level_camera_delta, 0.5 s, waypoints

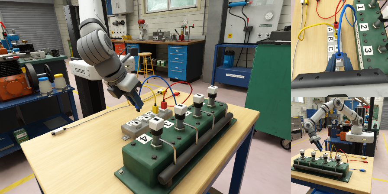R -40 230 519, 38 85 37, 72 -2 -70, 20. Base. Camera 357, -2 38 93, 100 5 0

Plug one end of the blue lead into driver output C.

R522531532515502488480 B500500500
